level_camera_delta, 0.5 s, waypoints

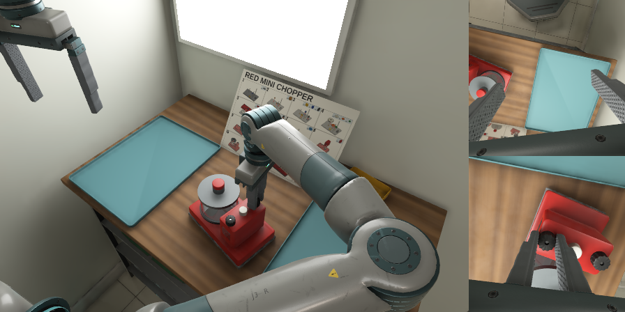R 57 655 487, 0 100 0, -57 0 -82, 25. L -332 342 497, 0 100 0, -96 0 27, 128. Camera 803, 0 71 71, 100 0 0

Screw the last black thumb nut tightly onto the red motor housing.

R500501500501487501515 L500500500500500500500
